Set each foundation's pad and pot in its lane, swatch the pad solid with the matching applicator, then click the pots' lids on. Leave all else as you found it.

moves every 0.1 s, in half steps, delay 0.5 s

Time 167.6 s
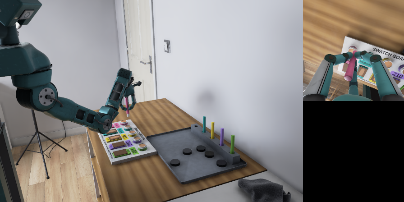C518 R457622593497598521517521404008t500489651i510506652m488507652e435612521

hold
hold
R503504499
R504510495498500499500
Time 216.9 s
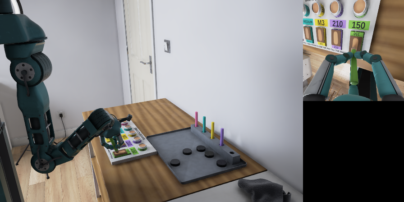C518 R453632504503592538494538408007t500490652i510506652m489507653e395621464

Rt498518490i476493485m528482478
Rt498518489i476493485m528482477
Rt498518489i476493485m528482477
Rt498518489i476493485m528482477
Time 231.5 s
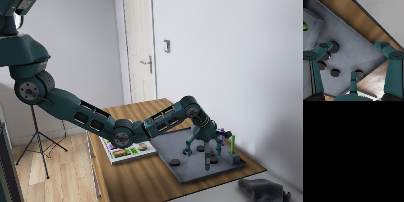C518 R547637478500600500411500455120t500432653i559534652m441534653e469601468

R509488546500488500500
R514490560502486501500
R514500555500486500500
R508514539500490500500
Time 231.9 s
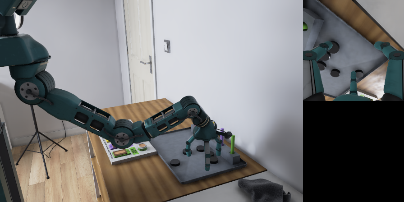C518 R547637479500600500411500454120t500432653i559534652m441534653e469601468

R504516520500494500500
R502510505
hold
hold
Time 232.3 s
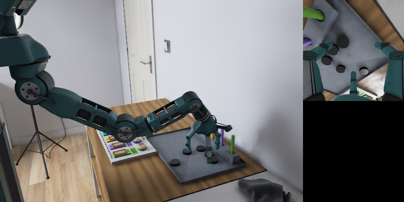C518 R549635488500600500415500447120t500432653i559534652m441534653e472597472

hold
R500506500
R500514500
R499526502
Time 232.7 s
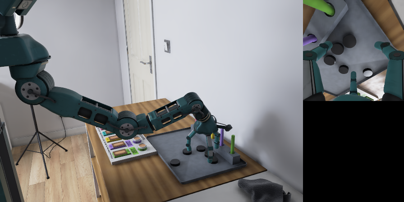C518 R550638492499600500417500444120t500432653i559534652m441534653e472596474

R499530502501500498500
R499526502
R498516499
R496506500
R491500500
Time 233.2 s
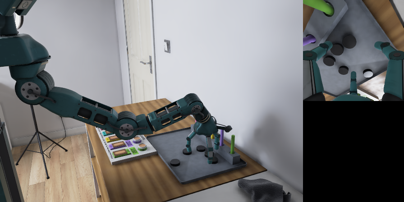C518 R550639492500600500417500444120t500432653i559534652m441534653e472596474

R483500503
R476500504
R471500504
R473500505
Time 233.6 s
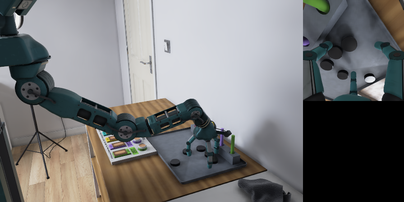C518 R550645492500600500417500444120t500432653i559534652m441534653e471598474

R483500503
R491500500
hold
hold
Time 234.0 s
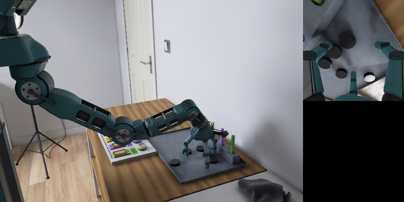C518 R547645493501600500417501444120t500432653i559534652m441534653e468602474

R500500500
hold
R500498500t500504500i497498500m502499500
R502488501t500510500i493496500m506496500
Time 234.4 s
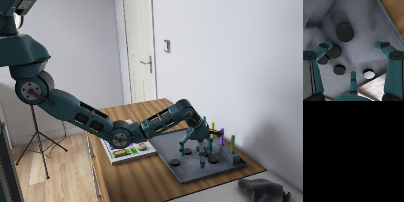C518 R543645494501600500417501444120t500432653i559534652m441534653e465606474

R504472500t500512500i489494500m510494500
R503446499t500509500i489494500m510494500
R502426501t500505500i489494500m510494500
R506414507t500503500i489494500m510494500
R510418516t500504500i490494500m510494500
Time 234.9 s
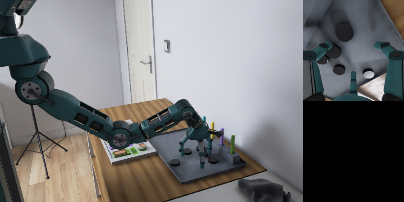C518 R543644494500600500417500444119t500432653i558534652m441534653e465606474

R523460535t500506500i490494500m510494500
R536510552t500508500i491495500m511494500
R533546548t500511500i496498500m505497500
R522560532t500512500i496498500m505497500
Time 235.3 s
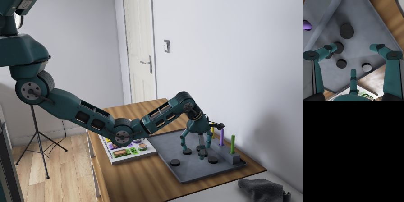C518 R544632494501600500417501444090t500445653i545526652m454527653e470600475

R510556516t500505500i499499500
R506542505t500503499i493496499m508495498
R502524501t500503500i499499500m501499500
R500514500t500503499i498499499m502499499
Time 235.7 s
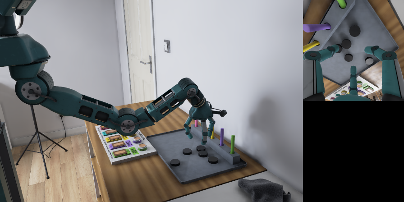C518 R548626500500600500417500444071t500450653i535520652m464521653e473593479

Rt500507499i495497499m505497499
Rt500501500i501501500m499501500
Rt500501501
Rt500499501
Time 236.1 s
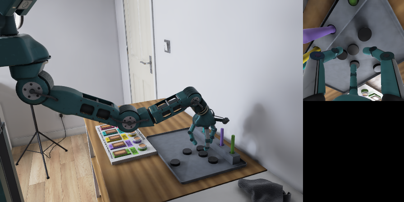C518 R551636505500600500417500444057t500460653i531518652m470518653e473592481

hold
R499506502
R497514501
R496524500
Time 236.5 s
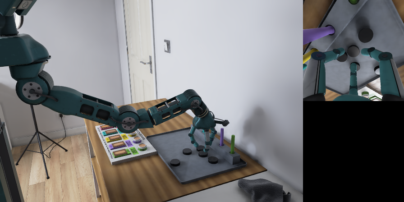C518 R551638505500600500417500444049t500465652i528516652m473516652e473593481

R496530500
R497530501
R500524500
R500516500
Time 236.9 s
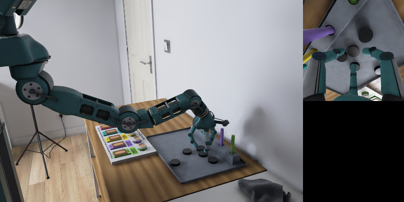C518 R551639505500600500417501444053t500464653i530517652m470517652e473593481

hold
R500502500
R500500500
hold
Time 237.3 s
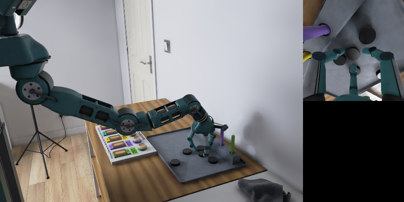C518 R550645505500600500417500444053t500464653i530517652m470517652e472595480

hold
R500500500499500502500t500506500i497498501m504498501
hold
Rt500506500i496498500m504498500
Rt500506500i495497500m505497500
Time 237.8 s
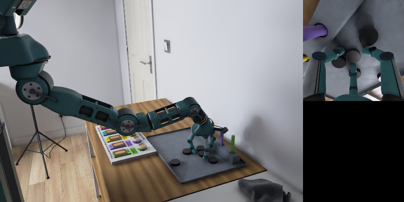C518 R551646505500600500417501444053t500464653i530517652m470517652e472595480

Rt500506500i495497500m505497500
Rt500506500i495497500m505497500
Rt500502499i499499499m502499499
Rt500509496i489494495m512493494
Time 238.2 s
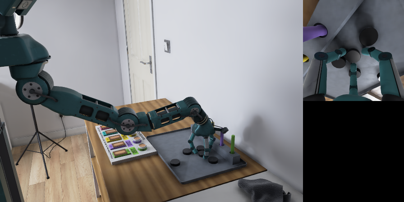C518 R551646505500600500417500444045t500470653i527516653m473515653e472594481

Rt500517492i479488489m522487488
Rt500523489i473484485m528484484
R497492501
R493480501500498500500
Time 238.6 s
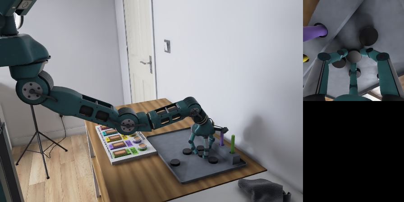C518 R550646505500600500417500444039t500474653i524514653m475514654e472594481

R472470507500494500500t500521490
R440466514500488500500
R414466520500484500500
R400472520500484500500
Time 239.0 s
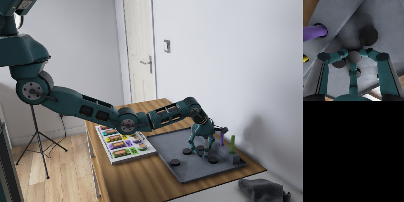C518 R550646505500600500417500444035t500475652i523513652m477513652e472595481

R395480522499484502500
R394484524499482502500
R394486524499482502500
R394486524501482503500
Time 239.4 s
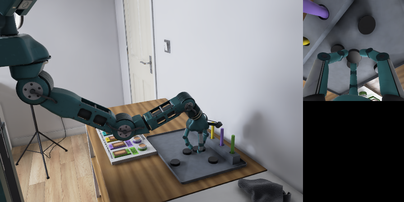C518 R540639507500600500422500438035t500475652i523513652m477513652e465604481

R394486524501484503500
R395488522499484502500
R400494522498484504500
R408498522498484504500
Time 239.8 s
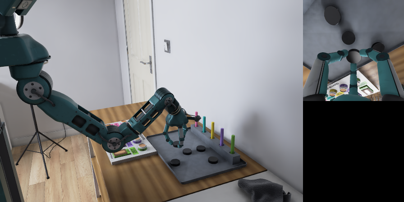C518 R518635512501600500430501428035t500475652i523513652m477513652e453616482

R425506518501486503500
R446514512501490503500
R468516507
R485512504
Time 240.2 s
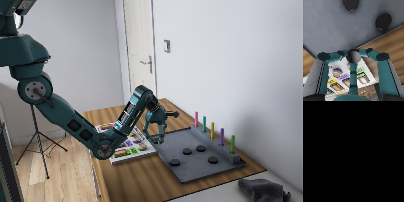C518 R496633516501600500439500421035t500475652i523513652m477513652e443623484

R497508501
hold
hold
R500500500
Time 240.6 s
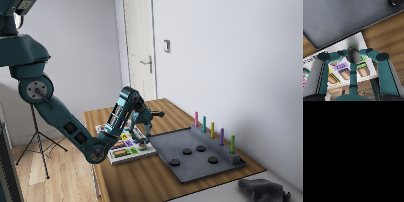C518 R484635519500600500445500416035t500475652i523513652m477513652e437626484

hold
hold
R500502500t500526487i468482480m533481479
R500506500t500527485i467482478m535480477
R499510502t500528485i466482478
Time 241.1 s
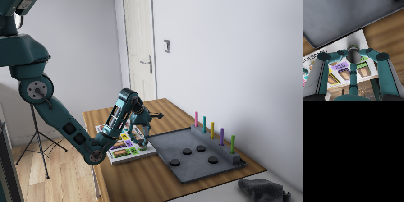C518 R483636519500600500445500416035t500475652i523513652m477513652e435627484

R497512501i466482478
R498512499
R500512500501500498500
R502514501
R500520500
R500526500t500526487i466482478
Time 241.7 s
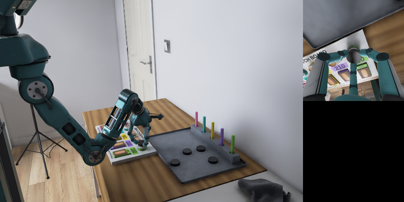C518 R483638520500600500445500416035t500476651i523513652m477513652e433628483

R500532500t500525487i466482478m536480476
R500536500
R500536500t500526486m534480477
R500536500
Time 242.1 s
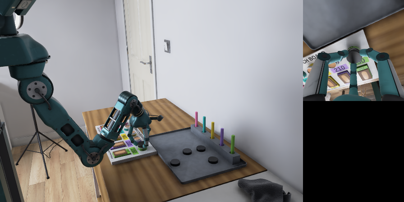C518 R483639520501600501445501417034t500477651i523513652m477513652e432629482

hold
hold
hold
R498524499
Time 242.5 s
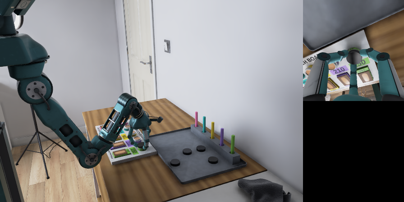C518 R483641520502600501445502417034t500477651i523513650m477513651e431629482

R499512497
R500502500
R500494500
R498492499
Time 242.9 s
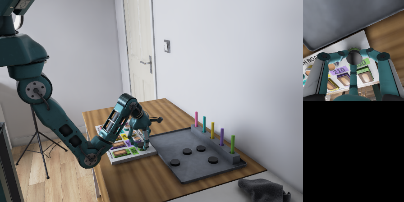C518 R483641520502600501445502417034t500477651i523513650m477513650e431630482

R498492499
hold
R500498500
hold
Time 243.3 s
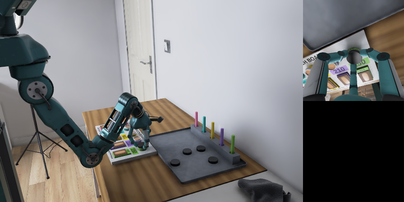C518 R483641520500600500445500417034t500477651i523513651m477513651e432629482

hold
hold
R500504500
R500508500
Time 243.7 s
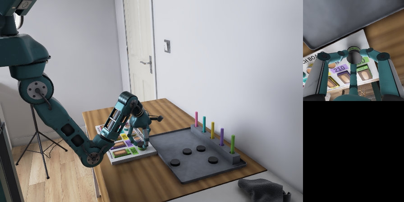C518 R483639520500600500445500417034t500477651i523513651m477513651e432629482

R500510500
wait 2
Rt500520491i473485485m527485485
Rt500507498i490494497m510494497
Rt500499500i500500501m500500501
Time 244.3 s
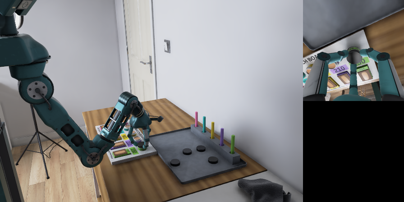C518 R483641520500600500445500417034t500477651i523513651m477513651e431629482

R500502500500502500500i501501500m499500500
R500490500t500499499i501501499m499501499
R504474495t500499499i501501499m499501499
R526460477500508500500t500493500i504503500m496503500
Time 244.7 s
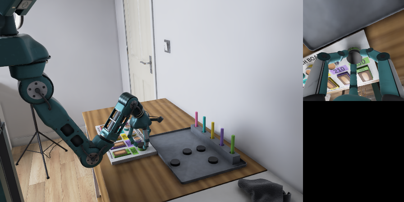C518 R483641520500600500445500417035t500477651i523513651m477513651e431629482

R551458456500516500500t500489501i508505501m492505501
R572472439499524502500i506504501m494503501
R583490430499526502500
R585502427500526500500
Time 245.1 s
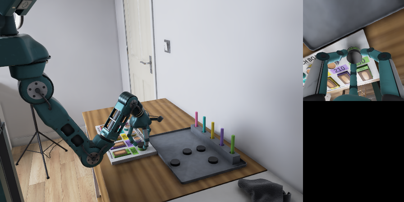C518 R483638519501600500444500417040t500474651i526515651m474515651e433628483

R584508429499526497500
R578512432499524497500
R569516442498522499500
R551518456498516499500
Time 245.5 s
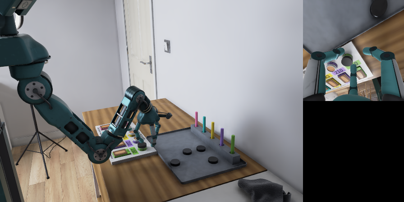C518 R497632508499600500432500426057t500464652i532519652m468518652e443623480

R533520471499510497500
R517516486501506498500
R506512496
hold
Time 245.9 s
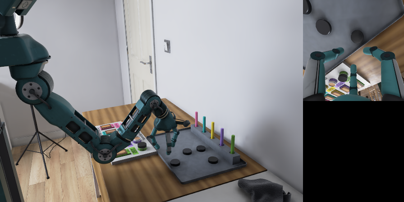C518 R513635494499600500420500440057t500463652i532519652m468518652e450620474

hold
hold
R500506500t500502500i498499500m501499500
R500514500t500505499i494496498m507496498
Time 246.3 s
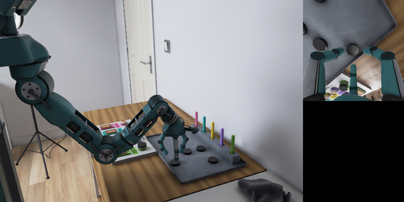C518 R518638490500600500417500444057t500463652i532519652m468518652e451620472

R500524500t500501500i499499500m501499500
R502532501t500505499i493496498m508495498
R500532500t500498501i502501501m498501501
R500524500498498499500
R500514500t500497501
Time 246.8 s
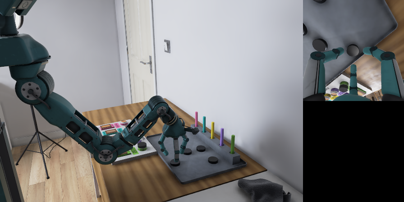C518 R518639490500600500417500444057t500463652i532519652m468518652e451620472

R500508500500500500500
Rm499501500
R500500500
hold
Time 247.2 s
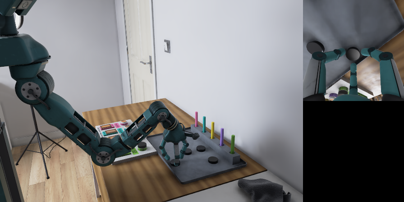C518 R518645490500600500417500444048t500467652i528516651m473516652e448622472

hold
Rt500505500i496498500m504498500
hold
Rt500505500m504498500
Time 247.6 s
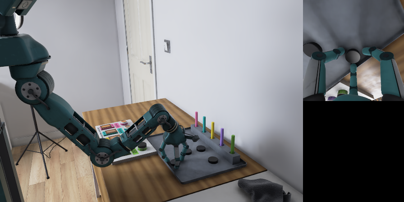C518 R518647490500600500418500443053t500465652i530518652m470517652e447622472

Rt500505500i496498500m504498500
Rt500505500i496498500m504498500
Rt500505500m504498500
Rt500499500i496498500m499500500
Rt500499500
Rt500509497i491495497m511494496
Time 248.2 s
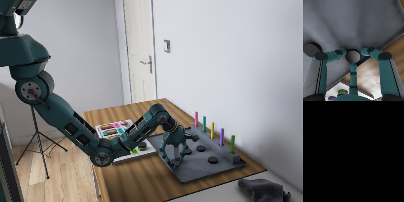C518 R518647490500600500418500443043t500471652i526515652m474515652e447622472

Rt500518493i483490491m521488490
Ri482490490m521488490
Ri483490491
R500492500
R500478500
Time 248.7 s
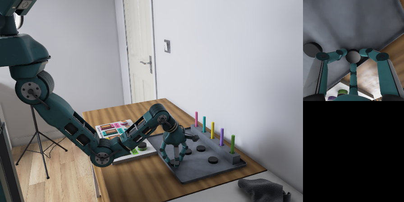C518 R518646490500600500418500443038t500473653i522513652m475515652e447622472

R490464513500496500500i484491492
R469454534500486500500
R451456554500480500500
R439468569500478500500t500517493i483490491m521488490
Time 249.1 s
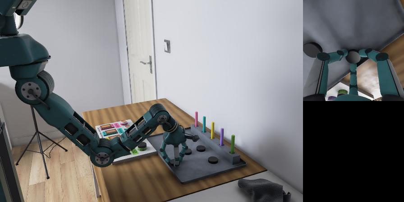C518 R518646490500600500418500443036t500474652i521512651m476514652e447622472

R433480577500476500500t500519492i480489490m524487488
R431486578499476502500t500517493i482490491m522488489
R429490577499476502500t500516494i484491493m520489491
R431490578502476501500t500518493i481489491m523487489
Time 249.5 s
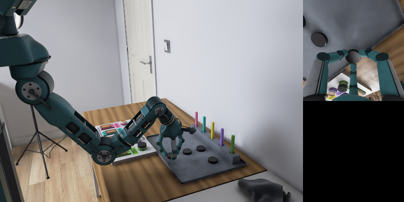C518 R514639494500600500421500438036t500474652i521512651m476514652e449621473

R431492578502476501500t500516493i484491492m520489490
R431494578501476503500
R433496573499478502500
R440502567500480500500
